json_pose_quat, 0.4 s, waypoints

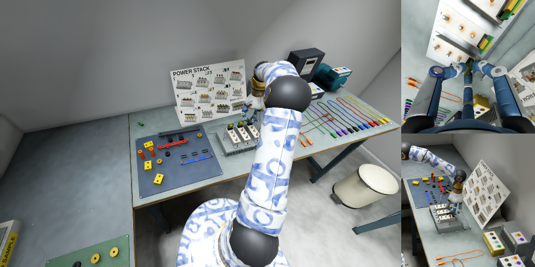R 549 -233 104, -8 -1 -100, 99 10 -8, 10, tips 0 -11 145, 12 7 146, -12 7 146. Base. Camera 17 135 689, 64 -13 -76, -20 -98 0
{"arm": {"position": [0.549, -0.233, 0.104], "rotation": [0.025, -0.670, -0.741, 0.028], "gripper": 0.010, "thumb": [0.000, -0.011, 0.145], "index": [0.012, 0.007, 0.146], "middle": [-0.012, 0.007, 0.146]}, "base": [0.000, 0.000, 0.000]}

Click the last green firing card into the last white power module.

{"arm": {"position": [0.548, -0.232, 0.105], "rotation": [0.026, -0.670, -0.741, 0.029], "gripper": 0.014, "thumb": [0.000, -0.013, 0.145], "index": [0.014, 0.008, 0.146], "middle": [-0.014, 0.008, 0.146]}}
